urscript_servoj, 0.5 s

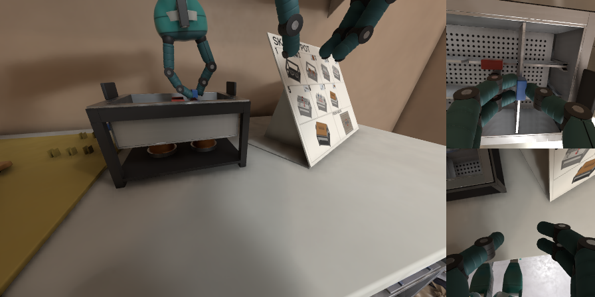R joints 114 75 -61 135 -77 94 -2, 375 -160 216, 20 0 -98, 0 -100 0, 40, tips 0 -29 145, 12 28 147, -12 28 147. L joints 118 39 -77 84 -84 83 -12, 543 -18 156, 11 -10 -99, 12 -99 11, 7, tips 0 13 145, 12 -12 147, -12 -12 147. Torso joints 416. Base. Camera 191 -17 179, 89 -17 -43, -19 -98 0
servoj([1.9908, 1.3132, -1.0706, 2.3639, -1.3412, 1.6363, -0.0400]) # right
rq_move(174) # right
set_thumb([0.000, -0.029, 0.145]) # right
set_index([0.012, 0.028, 0.147]) # right
set_middle([-0.012, 0.028, 0.147]) # right
servoj([2.0530, 0.6729, -1.3462, 1.4577, -1.4686, 1.4510, -0.2077]) # left
rq_move(240) # left
set_thumb([0.000, 0.013, 0.145]) # left
set_index([0.012, -0.012, 0.147]) # left
set_middle([-0.012, -0.012, 0.147]) # left
set_torso([0.416])
set_base([0.000, 0.000, 0.0000])

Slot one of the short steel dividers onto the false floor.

rq_move(175) # right
set_index([0.012, 0.028, 0.146]) # right
servoj([2.0338, 0.6685, -1.3555, 1.4637, -1.4853, 1.4324, -0.2031]) # left
rq_move(255) # left
set_thumb([0.000, 0.002, 0.141]) # left
set_index([0.012, 0.000, 0.143]) # left
set_middle([-0.012, -0.003, 0.143]) # left
set_base([0.000, 0.000, 0.0002])
